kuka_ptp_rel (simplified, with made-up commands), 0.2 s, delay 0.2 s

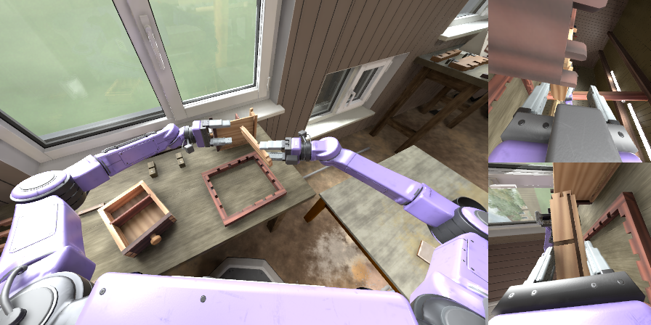R joints 65 56 104 104 139 41 -10, 518 -48 140, 14 97 -21, 13 -23 -97, 57. L joints 76 51 89 84 19 -57 -2, 585 91 160, 15 -99 0, 0 0 100, 75. Torso joints 515. Base. Head 3 53. Camera 125 4 582, 61 3 -79, 6 -100 0

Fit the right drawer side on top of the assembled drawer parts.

R: PTP_REL {A1 -4.78, A2 -1.43, A3 4.58, A4 -0.25, A5 -0.34, A6 0.70, A7 0.44}
R: GRIP(46.2)
L: PTP_REL {A1 -0.26, A2 -0.09, A3 0.00, A4 -0.14, A5 0.06, A6 -0.07, A7 -0.27}
SET_torso({t1 2.5})
